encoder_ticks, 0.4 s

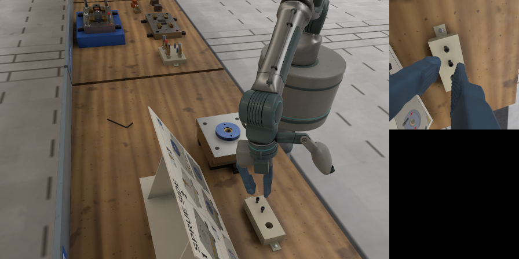R joints -48 56 68 14 57 -17, 457 544 956, -17 12 -98, -82 53 20, 21. Torso joints 263. Base. Camera 818 983 1584, -27 -73 -63, -95 31 4
1505,2688,2823,2205,2702,1852,21,263,0,0,2048

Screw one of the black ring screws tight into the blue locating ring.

1496,2747,2765,2207,2718,1780,21,263,0,0,2048
